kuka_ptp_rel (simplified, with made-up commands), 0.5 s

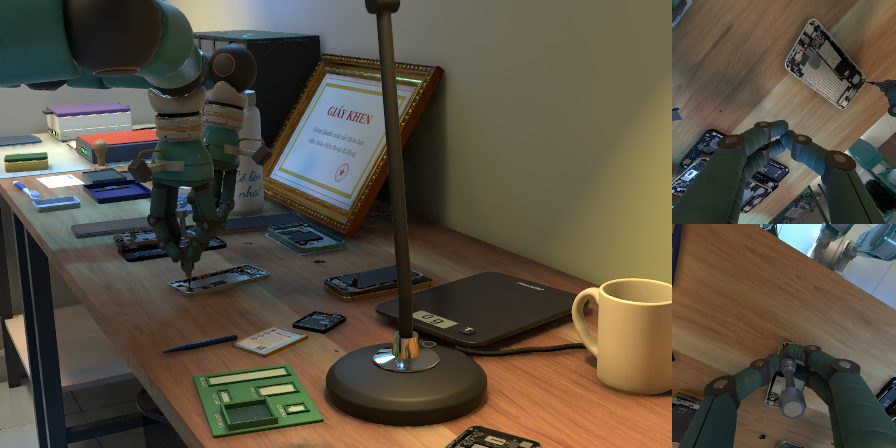R joints 113 57 -87 101 94 -77 -52, 511 -122 66, 0 0 -100, -50 87 0, 4, tips 0 -11 145, 12 10 146, -12 11 145. L joints 108 27 -70 46 -81 95 -95, 581 20 56, -28 -12 -95, -70 -65 29, 0, tips 0 5 144, 12 -3 146, -12 -5 146. Torso joints 383. Base. Camera 172 -1256 391, 43 87 -25, 90 -45 -2

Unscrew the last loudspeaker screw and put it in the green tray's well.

R: PTP_REL {A1 -0.34, A2 -0.20, A3 -0.11, A4 -0.29, A5 -0.29, A6 0.26, A7 -0.12}
R: GRIP(0.0)
L: PTP_REL {A1 0.03, A2 -0.10, A3 -0.01, A4 -0.21, A5 -0.01, A6 0.02, A7 -0.11}
